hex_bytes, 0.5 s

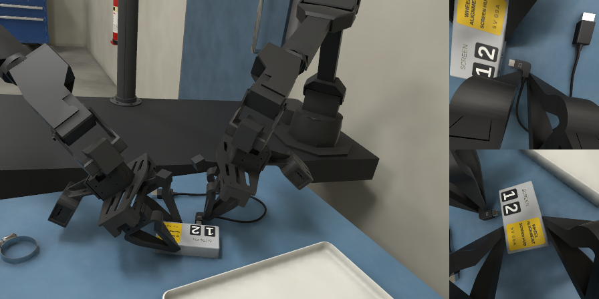R -27 346 426, 65 76 1, 2 0 -100, 49. L 25 344 485, -25 97 2, -3 -3 100, 8. Camera 363, 6 43 90, 99 -14 0

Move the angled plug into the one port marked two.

8008008008008008006778327C481B7FB7FB7FFFFF
